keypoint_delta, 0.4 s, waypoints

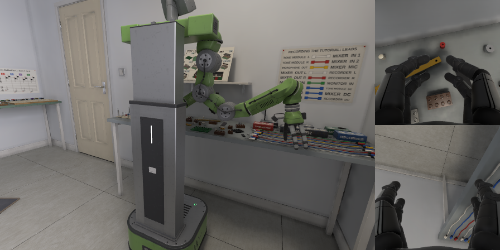R 513 266 778, 18 98 -9, 22 5 97, 126, tips 18 -74 147, 18 74 147, -18 74 147, -18 -74 147. L 254 236 1419, 41 77 48, 75 0 -66, 27, tips 18 22 147, 18 -22 147, -18 -21 147, -18 22 147. Base. Camera 1107, 1 24 97, 100 -2 0

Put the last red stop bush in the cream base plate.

R500500500500500500500500500i500500500m500500500r500500500 L583531557517480511511481517t500500500i500500500m500499500r500500500 B500500500
